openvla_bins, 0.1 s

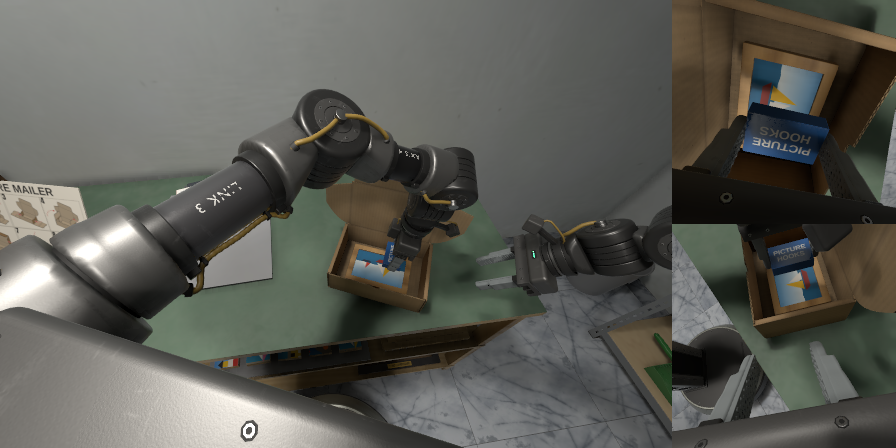R 315 104 595, -60 32 73, 31 -75 59, 50. L 150 76 704, -16 57 80, -30 75 -59, 69. Base. Head 15 52. Camera 1514, 0 -62 -79

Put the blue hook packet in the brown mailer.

128 128 128 128 128 128 116 128 128 128 128 128 128 137 128 128 128 128 128
